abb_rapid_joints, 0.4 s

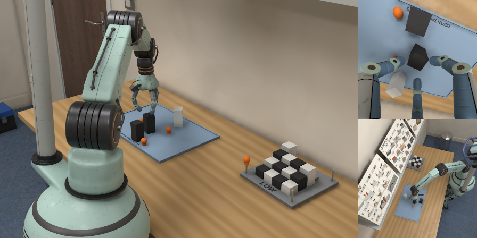R joints -45 55 65 -4 57 -33, 449 458 115, 0 0 -100, 17 99 0, 53, tips 0 -35 146, 30 17 147, -30 17 147. Torso joints 315. Base. Camera -470 -981 897, 53 72 -44, 80 -61 -3
MoveAbsJ [-45.2,55.5,64.8,-4.0,56.7,-32.9], vmax, fine, tool0;
g_MoveTo 53.3;
Set_thumb [0.0,-34.8,146.4];
Set_index [30.3,17.3,146.8];
Set_middle [-29.7,17.2,146.9];
Set_torso [315.4];
Set_base [0.0,0.0,0.0];

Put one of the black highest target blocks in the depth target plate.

MoveAbsJ [-45.0,57.9,65.0,-4.2,54.1,-32.8], vmax, fine, tool0;
g_MoveTo 53.0;
Set_thumb [0.0,-34.4,146.4];
Set_index [31.0,17.5,146.7];
Set_middle [-29.9,17.3,146.9];
Set_base [0.0,0.1,0.0];
